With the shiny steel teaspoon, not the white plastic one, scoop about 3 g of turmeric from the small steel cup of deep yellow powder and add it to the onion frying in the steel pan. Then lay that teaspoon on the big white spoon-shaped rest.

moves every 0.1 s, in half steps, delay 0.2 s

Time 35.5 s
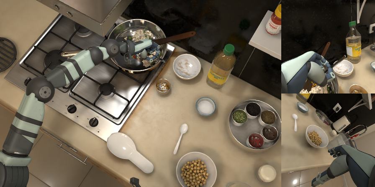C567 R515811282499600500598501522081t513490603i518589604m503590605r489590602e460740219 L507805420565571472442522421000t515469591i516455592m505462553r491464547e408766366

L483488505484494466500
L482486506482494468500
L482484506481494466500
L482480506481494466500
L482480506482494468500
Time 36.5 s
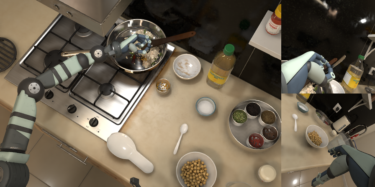C567 R515811282499600500598501522081t513490603i518589604m503590605r489590602e460740219 L500795425594512469467521408000t515469591i516455592m505462553r491464547e397781372

L495494496
hold
hold
hold
hold
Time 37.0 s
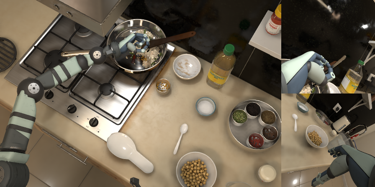C567 R515811282499600500598501522081t513490603i518589604m503590605r489590602e460740219 L500794426595508469468520407000t515469591i516455592m505462553r491464547e396782372

hold
L497496495
hold
hold
L499488492502500507500
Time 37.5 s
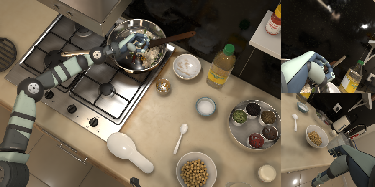C567 R515811282499600500598501522081t513490603i518589604m503590605r489590602e460740219 L500794425595508469468520407000t515469591i516455592m505462553r491464547e396782372

L501476483504500514500
L501466473509500520500
L501464464511502527500
L499470450512502533500
L496482438511502534500
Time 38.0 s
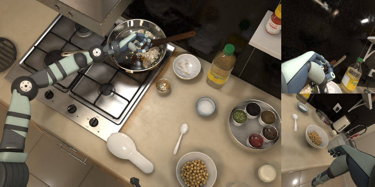C567 R515811282499600500598501522081t513490603i518589604m503590605r489590602e460740219 L501789421592523469465520409000t515469591i516455592m505462553r491464547e391776372

L492496427512502536500
L492506418512504536500t501493496e484486497
L490510414512504536500t501496497i501504498m500501501r500500501e488496498
L489512412512504536500e501492498
L491512410512504536500m500501502r500501502e514482496
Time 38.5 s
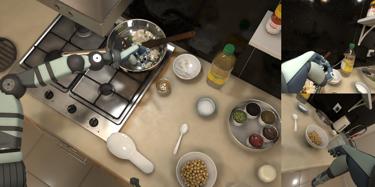C567 R515811282499600500598501522081t513490603i518589604m503590605r489590602e460740219 L500790401579554470455516412000t515468590i516455592m505462553r491464547e384771371

L494516410512504536500e525470492
L491522410511502534500
L485528411511502534500
L478536415510502532500
L473544419510504529500t500496498m500500501r500500501
